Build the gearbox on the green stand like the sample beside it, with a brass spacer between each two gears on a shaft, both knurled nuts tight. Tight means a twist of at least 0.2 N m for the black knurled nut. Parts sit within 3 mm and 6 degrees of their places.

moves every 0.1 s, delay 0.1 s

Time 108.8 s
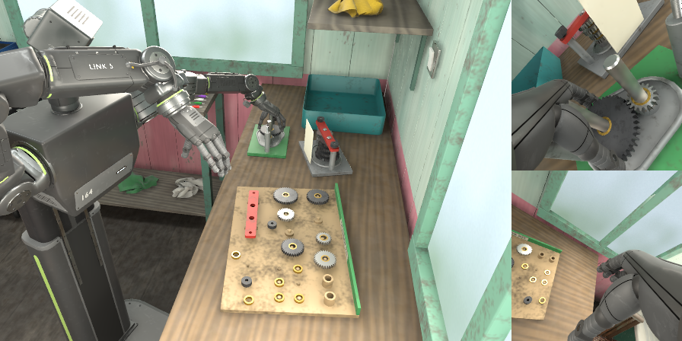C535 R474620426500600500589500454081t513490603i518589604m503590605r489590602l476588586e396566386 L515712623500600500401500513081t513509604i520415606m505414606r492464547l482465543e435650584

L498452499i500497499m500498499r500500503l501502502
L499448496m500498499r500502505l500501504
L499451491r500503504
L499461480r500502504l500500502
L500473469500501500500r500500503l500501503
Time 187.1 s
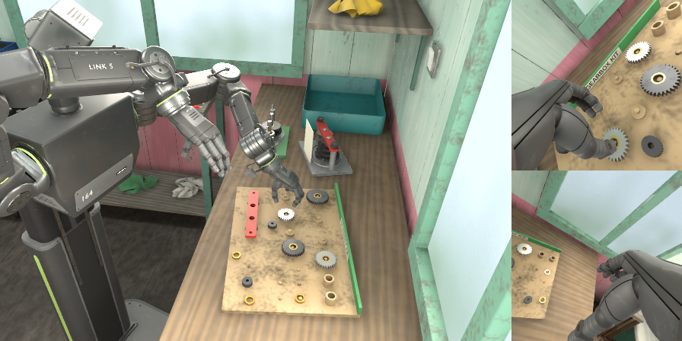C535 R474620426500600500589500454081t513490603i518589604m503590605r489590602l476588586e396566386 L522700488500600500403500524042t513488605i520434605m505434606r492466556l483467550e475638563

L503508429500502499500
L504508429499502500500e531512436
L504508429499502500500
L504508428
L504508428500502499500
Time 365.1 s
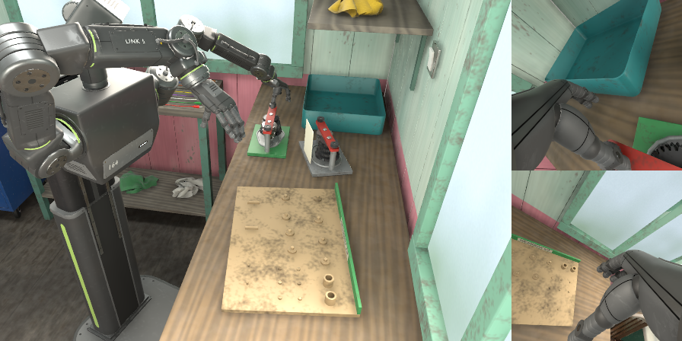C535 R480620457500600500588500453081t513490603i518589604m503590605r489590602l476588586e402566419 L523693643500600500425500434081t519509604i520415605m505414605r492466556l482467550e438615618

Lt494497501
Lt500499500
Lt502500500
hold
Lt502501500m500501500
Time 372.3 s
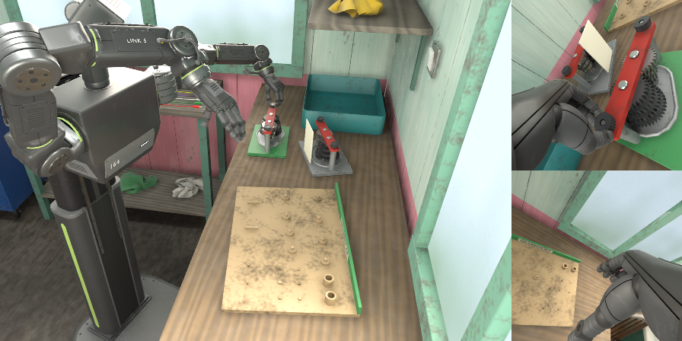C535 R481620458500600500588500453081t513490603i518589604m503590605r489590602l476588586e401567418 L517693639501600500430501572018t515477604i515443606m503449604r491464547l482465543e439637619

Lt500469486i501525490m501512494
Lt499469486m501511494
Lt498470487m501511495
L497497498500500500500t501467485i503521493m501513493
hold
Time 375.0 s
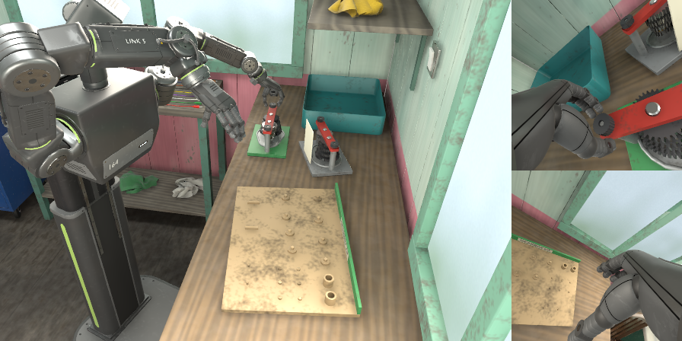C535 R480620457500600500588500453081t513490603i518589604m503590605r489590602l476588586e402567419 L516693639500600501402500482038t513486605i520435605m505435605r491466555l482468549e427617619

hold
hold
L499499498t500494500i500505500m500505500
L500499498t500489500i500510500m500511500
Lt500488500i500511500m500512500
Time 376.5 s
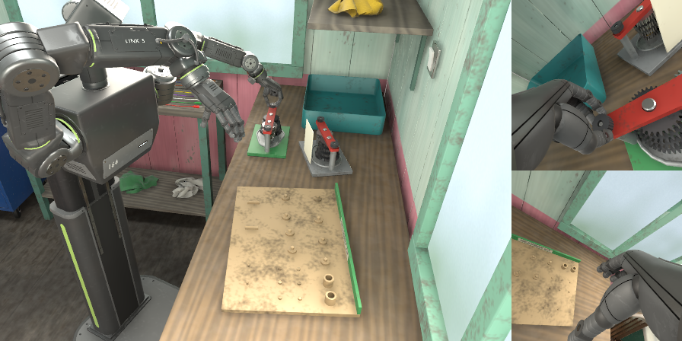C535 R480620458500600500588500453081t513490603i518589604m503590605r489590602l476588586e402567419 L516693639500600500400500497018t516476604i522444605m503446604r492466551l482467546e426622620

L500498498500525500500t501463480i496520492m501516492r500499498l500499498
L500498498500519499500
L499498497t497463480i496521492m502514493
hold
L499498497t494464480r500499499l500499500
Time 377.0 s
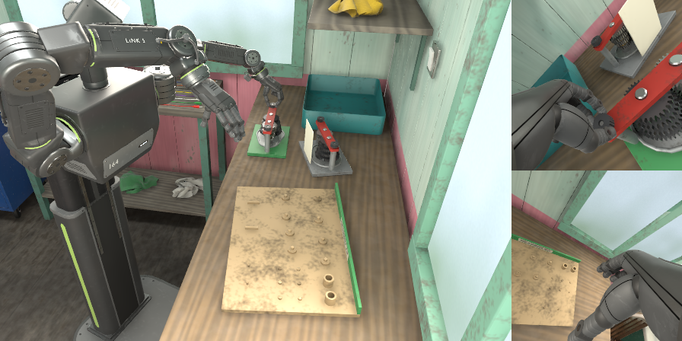C535 R480620458500600500588500453081t513490603i518589604m503590605r489590602l476588586e402567419 L516693639500600500403500523017t520475604i523444605m503448604r492466548l482466543e427630621

Lt493465482
Lt493466482
L499498498500500500500
Lt492466482m502513493r500499499l500499499
hold
hold
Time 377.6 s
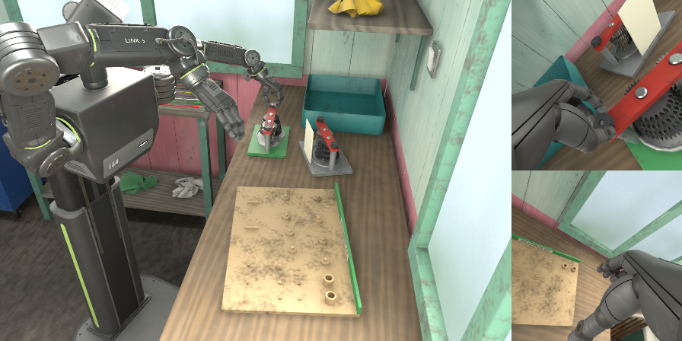C535 R480620458500600500588500453081t513490603i518589604m503590605r489590602l476588586e401567419 L516693639501600501403501523017t520475604i524444605m503447604r492465547l482465543e426630621

Lt494478491i495513496m501509496
L500499496499501501500t499496499i499502499m500502499
Lt500501500i500499500m499500500
Lt500501500i501499500m500499500
L499498497t500501500i501498500m500498500
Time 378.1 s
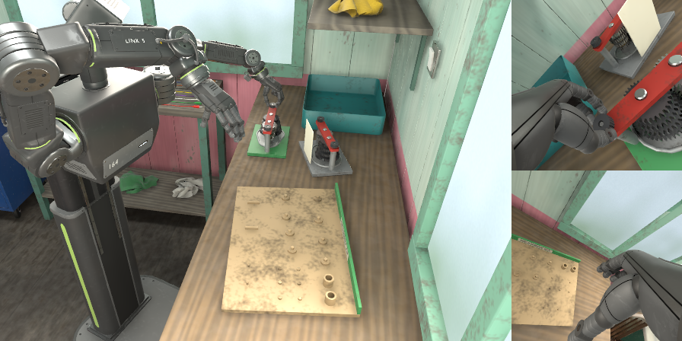C535 R480620458500600500588500453081t513490603i518589604m503590605r489590602l476588586e401567419 L516693639500600500403500523021t520478604i524443605m503446605r492464547l482464542e427630621

L499497498t500501500i501497500m500498500
Lt498507500i499493500m500492500r500500501l500502502
L498495500t495514499i498488500m501486500r500502505l501503503
L498488500t494517500i498485500m502483500r500501504l500501503
L498478499i497489500r500502504l500500502
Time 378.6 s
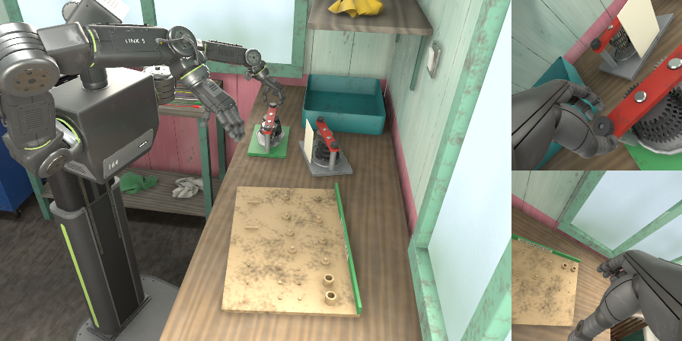C535 R480620458500600500588500453081t513490603i518589604m503590605r489590602l476588586e402567419 L516692638500600500403500523042t517488604i523433605m504434605r492465550l482467545e427630621

L495465496r500501504l500500504
L491455491500498500500t499502500r500501504
L484447484500496500500r500500503l501501503
L478445479500495500500t499500500l500500501
L476447476500494500500l500500501
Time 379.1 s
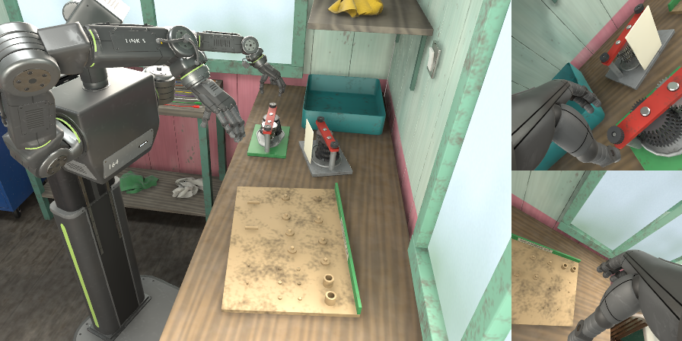C535 R480620458500600500588500453081t513490603i518589604m503590605r489590602l476588586e402567419 L514677635500600500402500521060t513497604i520425605m505425605r492467555l482467549e422625620

L477453477500495500500l500500501
L481463481500495500500
L486473486
L491484492
hold
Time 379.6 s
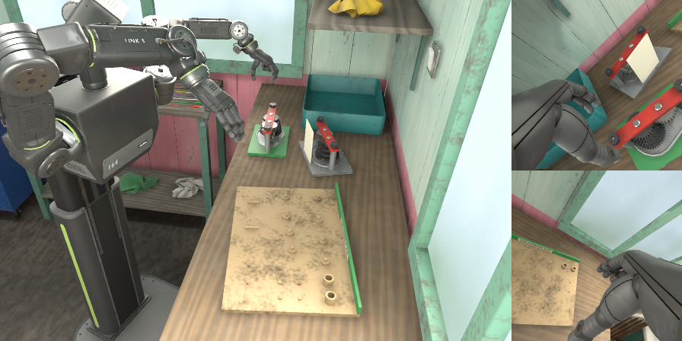C535 R480620458500600500588500453081t513490603i518589604m503590605r489590602l476588586e402567419 L506661628500600501401500514060t513497604i520425605m505425605r492466555l482467550e411615618

hold
hold
hold
L499499499
hold
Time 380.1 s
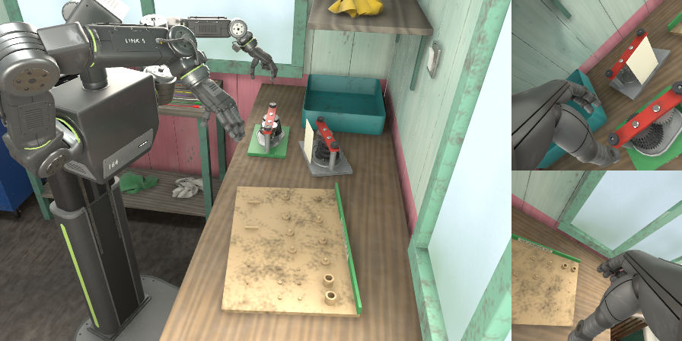C535 R480620458500600500588500453081t513490603i518589604m503590605r489590602l476588586e402567419 L505660627500600500401500514060t513497604i520425605m505425605r492466555l482467550e410614617

hold
hold
hold
hold
hold
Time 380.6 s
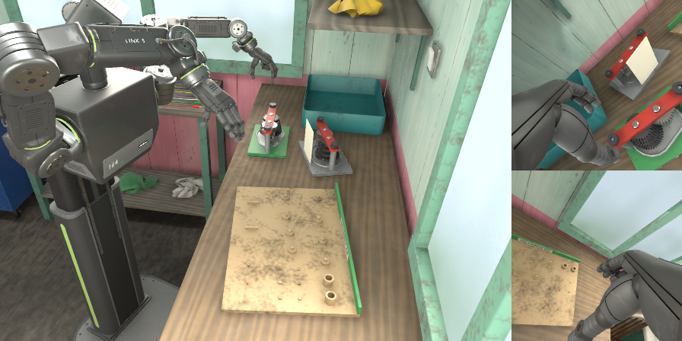C535 R480620458500600500588500453081t513490603i518589604m503590605r489590602l476588586e402567419 L506660627500600500401500514060t513497604i520425605m505425605r492466555l482467550e410614617

done
